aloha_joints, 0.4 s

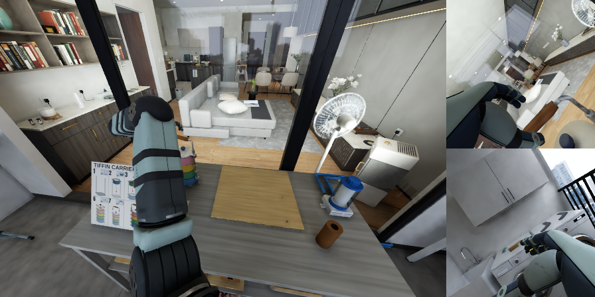R joints 33 134 76 122 -66 12 0, 300 -587 340, 98 20 -6, 21 -97 10, 81, tips 13 -10 103, 18 89 104, 3 90 105, -11 90 102. L joints 157 41 -100 86 -73 17 -21, 271 734 345, 43 31 -85, -71 -46 -53, 52, tips 12 -7 105, 20 -72 106, 5 -72 105, -9 -34 56. Torso joints 748. Base. Head 56 34. Camera 100 74 700, 46 69 -56, 83 -56 0
[2.748, 0.710, -1.748, 1.505, -1.272, 0.305, -0.363, 0.65, 0.012, -0.007, 0.105, 0.020, -0.072, 0.106, 0.005, -0.072, 0.105, -0.009, -0.034, 0.056, 0.580, 2.336, 1.335, 2.135, -1.149, 0.217, -0.006, 1.00, 0.013, -0.010, 0.103, 0.018, 0.089, 0.104, 0.003, 0.090, 0.105, -0.011, 0.090, 0.102, 0.748, 0.000, 0.000, 0.000, 0.982, 0.597]

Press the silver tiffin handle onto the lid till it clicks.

[2.831, 0.540, -1.852, 1.722, -1.351, 0.208, -0.457, 0.64, 0.012, -0.007, 0.105, 0.020, -0.071, 0.105, 0.005, -0.071, 0.105, -0.008, -0.034, 0.056, 0.578, 2.340, 1.337, 2.138, -1.148, 0.216, -0.005, 1.00, 0.013, -0.010, 0.103, 0.018, 0.089, 0.104, 0.003, 0.090, 0.105, -0.011, 0.090, 0.102, 0.747, 0.000, 0.000, 0.000, 0.981, 0.598]
